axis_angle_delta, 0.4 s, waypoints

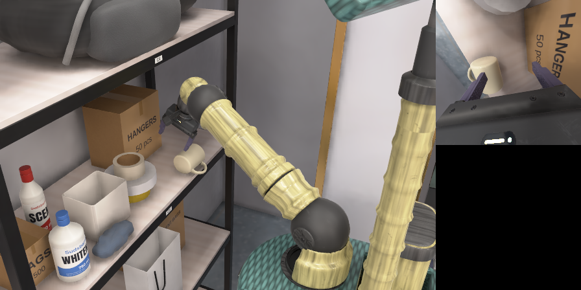R 655 -429 1193, 43 -11 -90, 90 2 43, 97. Camera -38 691 1887, 37 -79 -48, -91 -42 0

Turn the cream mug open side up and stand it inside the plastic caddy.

position: -1.7 -1.4 -0.4; rotation: 0.17 0.94 -0.28 5.3
